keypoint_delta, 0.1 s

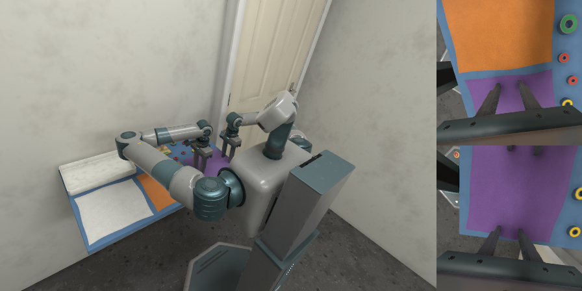R 165 807 1033, 0 100 0, -63 0 78, 49. L 7 807 907, 0 100 0, -63 0 78, 49. Base. Camera 1620, 8 57 82, 99 -14 0

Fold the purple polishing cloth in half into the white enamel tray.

R500506500494500506504500494 L499506500506499494496499506 B500500500
